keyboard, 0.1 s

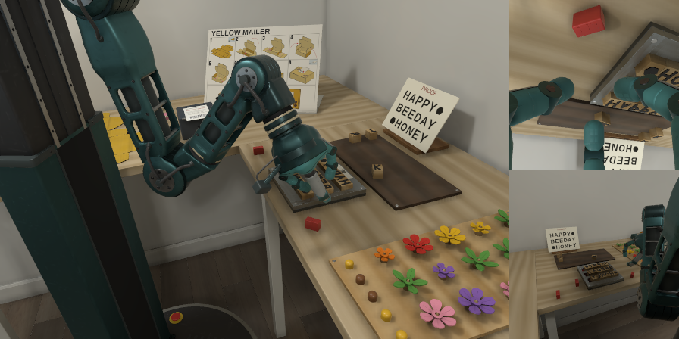R 92 379 590, 38 87 31, -20 -25 95, 39, tips 0 -28 153, 24 14 152, -24 14 152. Base. Camera 1317, -4 49 87, 100 9 0

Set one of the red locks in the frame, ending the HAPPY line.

> a4 f8 s5 k3 q4 j3
